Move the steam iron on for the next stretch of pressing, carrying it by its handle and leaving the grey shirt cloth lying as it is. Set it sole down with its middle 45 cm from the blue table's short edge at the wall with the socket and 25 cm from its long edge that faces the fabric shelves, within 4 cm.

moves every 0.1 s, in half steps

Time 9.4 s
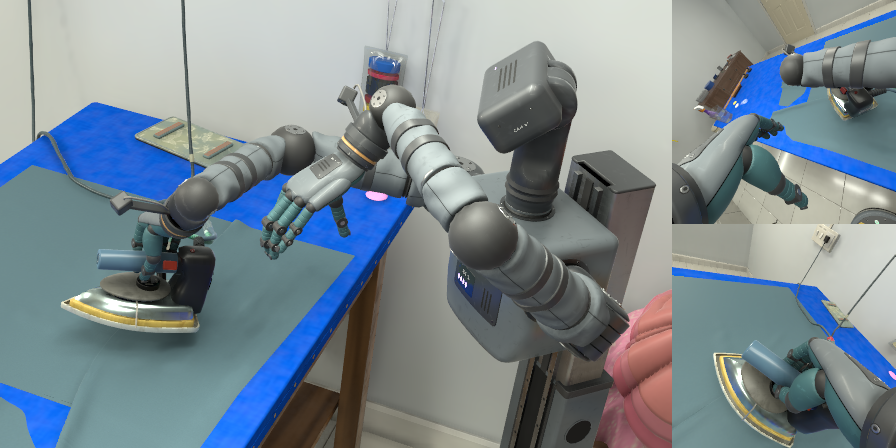C531 R445732581480598493463499593007t516534623i522559625m505555623r487556621l471563609e500692615 L506693552500600500591500541096t515512623i521394624m504394625r487393622l472396602e560655502

R539470567500490500500e519460578
R543470577500490500500e524474583
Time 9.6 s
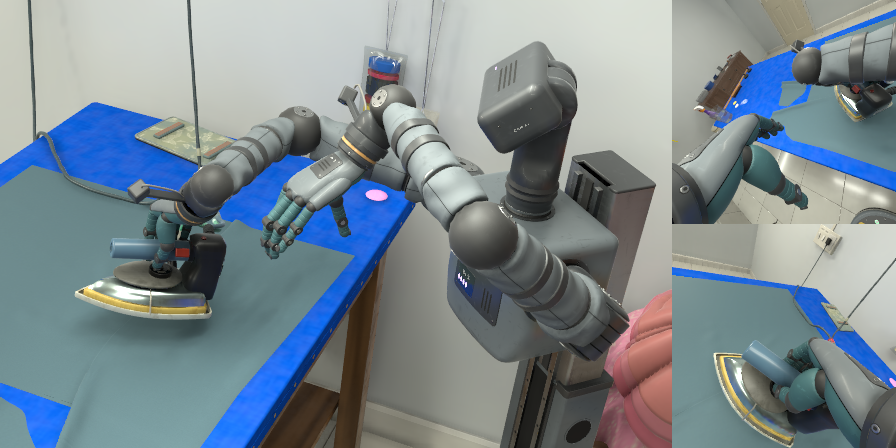C531 R449731589480598492460499591007t516534623i522559625m505555623r487556621l471563609e502688625 L506693552500600500591500541096t515512623i521394624m504394625r487393622l472396602e560656502

R544472580500490500500e531488587
R544474580500490500500e537500586
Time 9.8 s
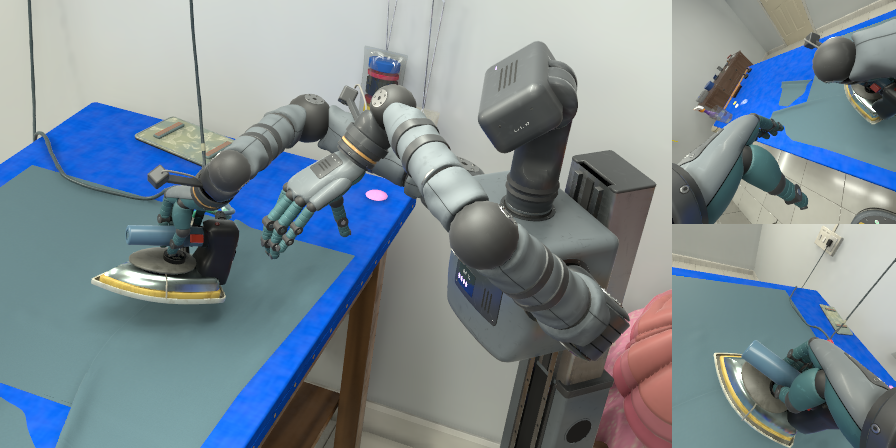C531 R453730598480598491456499590007t516534623i522559625m505555623r487556621l471563609e506687636 L506693552500600500591500541096t515512623i521394624m504394625r487393622l472396602e560656502

R544474580502490500500e543506583
R544474580502490500500e548512580
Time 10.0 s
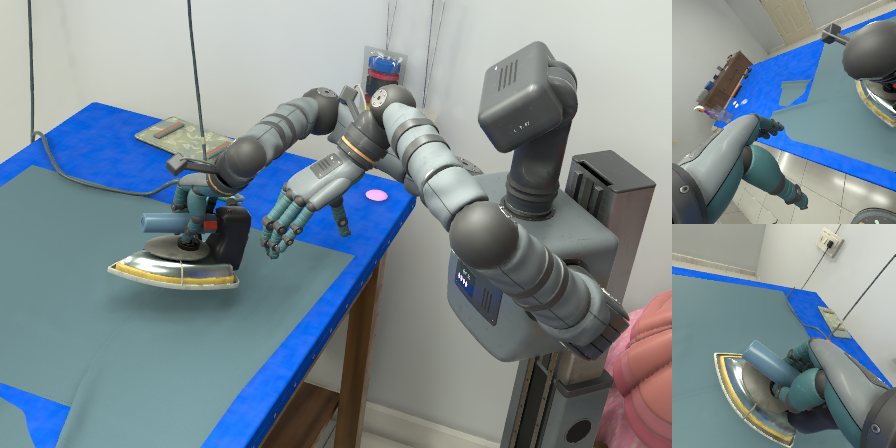C531 R458729607481598491452499588007t516534623i522559625m505555623r487555621l471563609e511688645 L506693552500600500591500541096t515512623i521394624m504394625r487393622l472396602e560656502

R545478582500490500500e556518578
R545480582500488500500e561526573
